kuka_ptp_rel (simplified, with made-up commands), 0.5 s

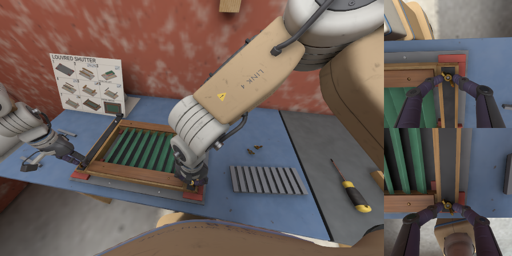R joints 120 -14 -116 115 -49 12 -35, 243 -20 72, 0 0 -100, -31 -95 0, 17, tips 0 -17 146, 0 17 147. L joints 111 57 -119 109 -76 6 35, 355 396 71, -1 0 -100, 25 97 0, 17, tips 0 17 146, 0 -17 147. Torso joints 514. Base. Camera 97 -5 529, 64 -7 -76, -10 -99 0

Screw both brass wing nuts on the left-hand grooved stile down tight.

R: PTP_REL {A1 -3.82, A2 1.43, A3 3.40, A4 -0.62, A5 -5.83, A6 -1.23, A7 36.25}
R: GRIP(17.4)
L: PTP_REL {A1 2.01, A2 -0.79, A3 -3.13, A4 0.24, A5 1.73, A6 0.67, A7 -36.40}
L: GRIP(17.6)
